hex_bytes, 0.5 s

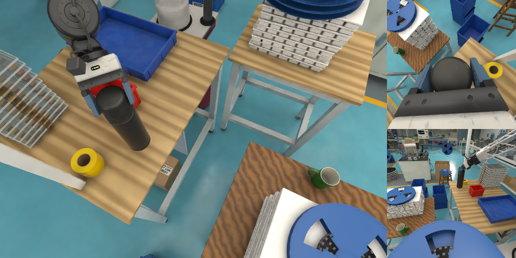R -201 423 273, 28 69 -67, -92 0 -38, 73. Camera 1555, -3 90 44, 100 3 0

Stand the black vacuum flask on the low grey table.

A096A66C380E8027E6546
